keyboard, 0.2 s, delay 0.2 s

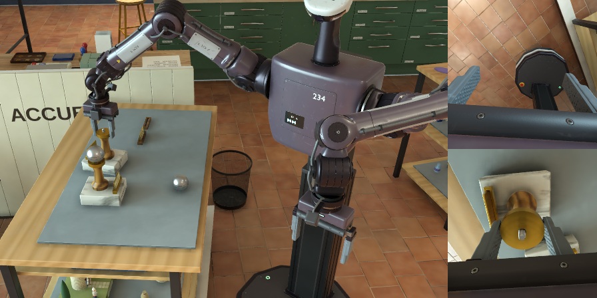R -415 883 1458, 0 100 0, 97 0 -25, 53. L 227 761 781, 0 100 0, -81 0 59, 110. Base. Camera 1031, 1 54 84, 100 -2 0

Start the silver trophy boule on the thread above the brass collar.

R> z13
